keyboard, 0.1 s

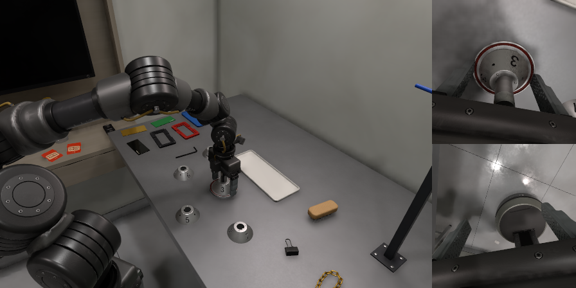R -157 490 196, 0 100 0, -40 0 -92, 110. L 24 646 711, 1 100 0, 59 0 -81, 88. Camera 674, 0 56 83, 100 0 0

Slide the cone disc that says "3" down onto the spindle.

L> z2
